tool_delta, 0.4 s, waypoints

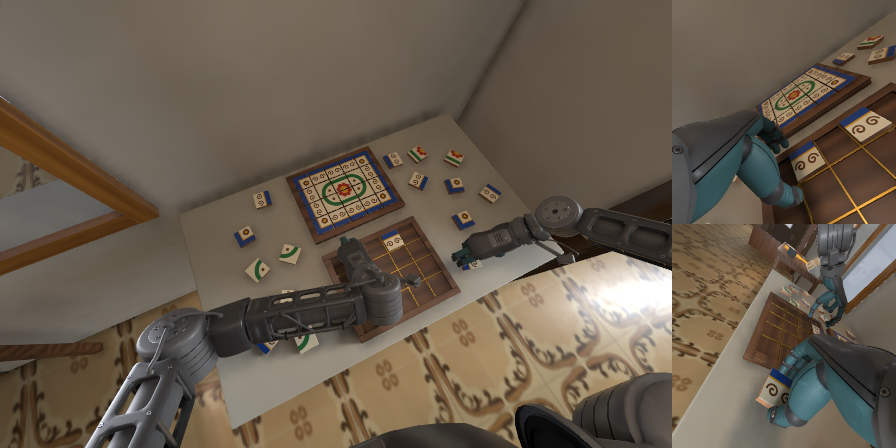R 361 681 188, -2 100 0, -98 -2 -20, 46, tips 15 16 124, 23 77 125, 6 77 125, -10 41 58. L 50 673 181, -2 100 10, 41 10 -91, 59, tips 15 -10 124, 24 -84 126, 6 -83 125, -10 -40 66. Base. Head -19 67. Camera 732, 0 92 39, 100 0 0

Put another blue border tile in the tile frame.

R483545491498501530486t501508499i500496499m500496499r500500500 L446535492495499506501t500500500i500501500m500500500r500500500 B500500500
